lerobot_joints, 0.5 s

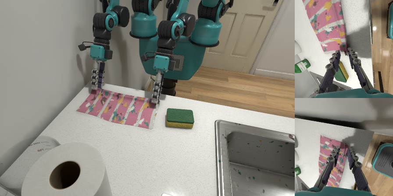R joints 9 29 163 3 62 82, 518 -246 34, 47 -2 -88, -88 4 -47, 26. L joints -22 32 158 -10 64 -68, 529 17 34, 47 -3 -88, -88 4 -47, 26. Torso joints 227. Camera 1056 113 479, -74 -18 -64, -26 96 2
{"right_j1.pos": 9.5, "right_j2.pos": 29.2, "right_j3.pos": 162.6, "right_j4.pos": 3.4, "right_j5.pos": 62.1, "right_j6.pos": 82.0, "right_grip.pos": 23, "left_j1.pos": -22.1, "left_j2.pos": 31.7, "left_j3.pos": 158.3, "left_j4.pos": -9.8, "left_j5.pos": 63.5, "left_j6.pos": -67.9, "left_grip.pos": 22, "t1.pos": 227.1}

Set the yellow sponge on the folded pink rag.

{"right_j1.pos": 10.5, "right_j2.pos": 20.0, "right_j3.pos": 152.8, "right_j4.pos": 5.1, "right_j5.pos": 67.8, "right_j6.pos": 70.1, "right_grip.pos": 38, "left_j1.pos": -19.8, "left_j2.pos": 24.8, "left_j3.pos": 148.8, "left_j4.pos": -7.1, "left_j5.pos": 68.5, "left_j6.pos": -68.6, "left_grip.pos": 36, "t1.pos": 227.1}
